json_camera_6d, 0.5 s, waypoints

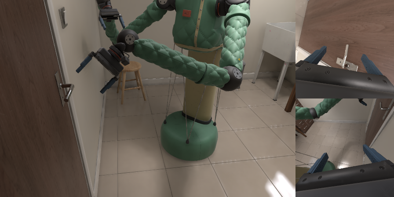R -200 -428 1247, 37 88 -29, -87 22 -44, 110. L -213 -68 793, -66 75 -10, -62 -61 -49, 110. Camera 1422, 0 -86 -51
{"right": {"position": [-0.200, -0.428, 1.247], "rotation": [0.321, -0.421, -0.849, -0.870, 0.223, -0.439], "gripper": 0.110}, "left": {"position": [-0.213, -0.068, 0.793], "rotation": [0.428, 0.261, -0.865, -0.622, -0.609, -0.491], "gripper": 0.110}}

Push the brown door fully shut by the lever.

{"right": {"position": [-0.201, -0.428, 1.248], "rotation": [0.321, -0.421, -0.848, -0.870, 0.223, -0.440], "gripper": 0.110}, "left": {"position": [-0.186, -0.078, 0.793], "rotation": [0.427, 0.262, -0.866, -0.625, -0.607, -0.491], "gripper": 0.110}}
